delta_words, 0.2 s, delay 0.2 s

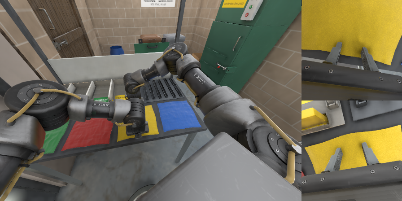R -108 548 501, -6 94 34, 98 0 18, 50. L -73 548 310, -6 94 34, 98 0 18, 49. Base. Head -32 43. Camera 565, 0 68 73, 100 0 0

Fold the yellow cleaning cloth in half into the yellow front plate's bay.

R right 1 down 8 tipaway 0 L down 8 B500500500 E501500
